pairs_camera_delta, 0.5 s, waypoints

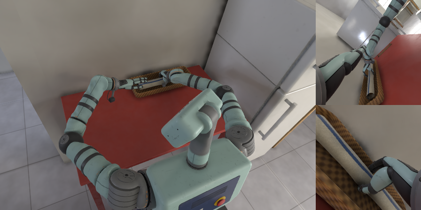R 30 -162 1364, -15 45 88, -43 -83 35, 38, tips 12 12 105, 17 63 105, 3 63 106. L -123 -71 1076, 32 43 85, -81 59 1, 25, tips 46 -87 62, 22 -120 81, 3 -129 86. Base. Camera 947, 10 -65 -75

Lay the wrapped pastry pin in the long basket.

R: position x=+0 y=+0 z=-1 grip=+27 thumb thumb_x=+0 thumb_y=-12 thumb_z=+0 index index_x=+0 index_y=+15 index_z=-1 middle middle_x=+0 middle_y=+15 middle_z=+0 | L: grip=-1 thumb thumb_x=+0 thumb_y=+0 thumb_z=+0 index index_x=+0 index_y=+0 index_z=+0 middle middle_x=+0 middle_y=+0 middle_z=+0 | base forward=+0 left=+0 turn_left=+0.0
